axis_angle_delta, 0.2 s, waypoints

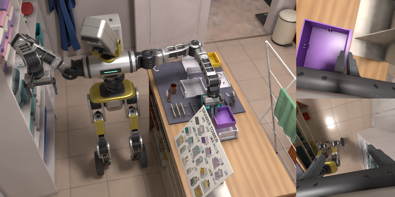R 322 -336 458, 0 0 -100, 0 -100 0, 110. L 381 537 155, 43 0 -90, 2 -100 0, 8. Base. Camera 1463 -46 1547, -67 13 -73, 19 98 -1

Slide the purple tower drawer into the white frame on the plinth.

right position: 0.0 0.0 0.0
left position: -0.1 -0.1 -2.4; rotation: 0.97 -0.09 0.22 0.2; gripper: 0.0
